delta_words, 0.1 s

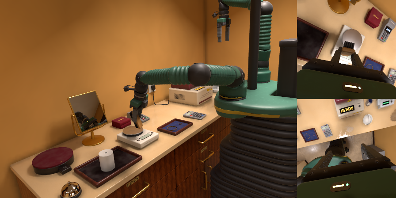R 526 87 1634, 0 100 0, 68 0 73, 110. L -105 446 1170, -23 92 33, 51 -18 84, 35. Base. Camera 1492, -2 28 96, 100 9 0

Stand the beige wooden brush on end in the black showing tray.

R right 0 L left 38 down 7 near 28 cw 2 tipleft 5 close 35
